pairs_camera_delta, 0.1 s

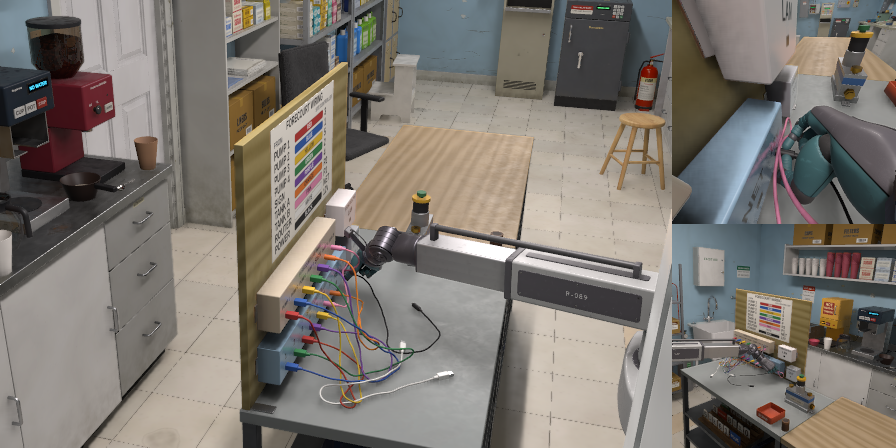R 24 136 2119, -60 66 45, 32 -31 89, 0, tips 13 38 104, 19 57 104, 7 33 70, -8 29 63, -17 31 56. Base. Camera 1028, 2 -92 -40

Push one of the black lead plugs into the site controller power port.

position x=+0 y=+1 z=+0 rotation rx=+0.0 ry=-1.8 rz=-0.8 thumb thumb_x=+4 thumb_y=+0 thumb_z=-2 index index_x=+0 index_y=+1 index_z=-2 middle middle_x=+0 middle_y=+1 middle_z=+10 ring ring_x=-1 ring_y=+0 ring_z=+5 little little_x=+0 little_y=+0 little_z=+5 | base forward=+0 left=+0 turn_left=+0.0
